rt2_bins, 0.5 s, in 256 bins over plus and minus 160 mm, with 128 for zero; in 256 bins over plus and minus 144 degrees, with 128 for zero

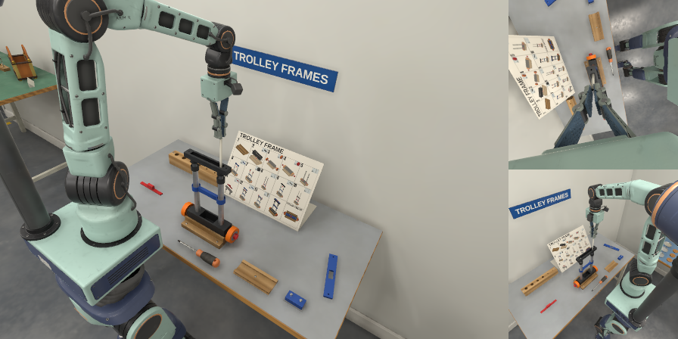R 410 -58 480, 0 -1 -100, -100 0 0, 6. Base. Camera -261 -598 974, 69 41 -60, 55 -83 6

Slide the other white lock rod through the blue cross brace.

0 128 128 53 128 128 128 255 128 128 128
